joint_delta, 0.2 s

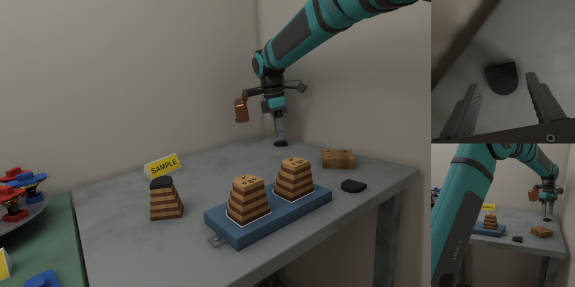R joints -6 24 81 -6 76 -72, 882 62 39, -2 -10 -99, -98 18 0, 53. Camera 93 328 263, 96 -7 -28, -10 -99 -11

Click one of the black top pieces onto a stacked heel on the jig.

R500501501498496501500
